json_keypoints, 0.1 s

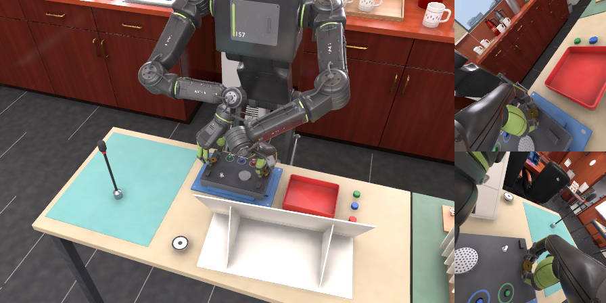R 429 -41 865, 1 0 -100, 82 -57 0, 19, tips 15 28 124, 24 62 126, 7 62 126, -10 40 66, -22 39 60. L 430 136 864, 0 0 -100, 91 -42 0, 18, tips 15 -30 125, 24 -62 126, 6 -64 126, -10 -40 66, -21 -39 59. Base. Camera 1281 319 1789, -68 -24 -69, -32 95 -2
{"right": {"points": [428.4, -41.2, 984.9, 413.1, -29.6, 864.8, 445.3, -52.1, 865.0], "thumb": [14.9, 27.7, 124.4], "index": [24.2, 61.6, 125.7], "middle": [6.6, 62.5, 125.8], "ring": [-9.9, 40.0, 66.0], "little": [-21.7, 39.0, 59.6]}, "left": {"points": [430.3, 136.0, 984.1, 447.5, 128.2, 864.0, 413.0, 144.1, 864.1], "thumb": [15.0, -30.2, 124.6], "index": [24.1, -62.4, 125.7], "middle": [6.1, -63.9, 125.8], "ring": [-9.8, -40.1, 65.7], "little": [-21.4, -39.3, 59.4]}, "base": [0.0, 0.0, 0.000]}

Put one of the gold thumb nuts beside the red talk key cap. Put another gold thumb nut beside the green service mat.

{"right": {"points": [428.1, -40.9, 983.9, 419.4, -34.1, 863.8, 438.2, -47.1, 863.9], "thumb": [15.9, 37.7, 122.4], "index": [23.3, 59.9, 124.8], "middle": [6.6, 58.4, 124.0], "ring": [-9.9, 40.0, 63.0], "little": [-20.7, 39.0, 57.6]}, "left": {"points": [430.1, 136.2, 983.9, 440.0, 131.7, 863.9, 419.8, 140.9, 863.9], "thumb": [16.0, -42.2, 121.6], "index": [23.3, -54.6, 123.7], "middle": [6.1, -55.9, 122.8], "ring": [-9.8, -40.1, 62.8], "little": [-20.4, -39.3, 56.5]}, "base": [0.1, -0.1, 0.000]}
